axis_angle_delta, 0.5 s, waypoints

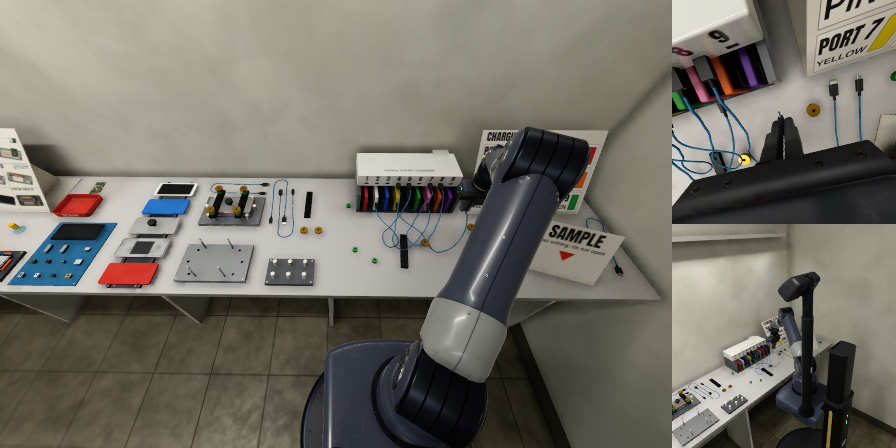R 600 -284 883, 14 -1 -99, -2 -100 0, 6. Base. Head 0 52. Camera 17 152 1541, 61 0 -79, 0 -100 0

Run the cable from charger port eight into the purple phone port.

position: 1.9 1.6 -3.9; rotation: 0.04 0.89 0.45 1.2; gripper: 0.0
base: 0.0 0.0 0.0
head: -0.2 -0.2
